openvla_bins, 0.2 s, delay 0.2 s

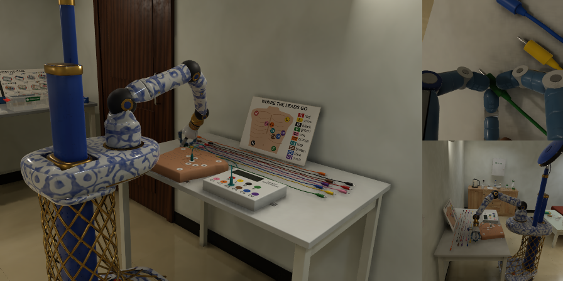R -157 26 2020, -43 67 60, 59 72 -37, 11, tips 0 -13 131, 12 6 132, -12 5 132. Base. Camera 614, 3 -96 -28

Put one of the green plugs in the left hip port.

129 97 117 128 128 128 0 128 128 128 128 128 128 128 128 128 128 128 128
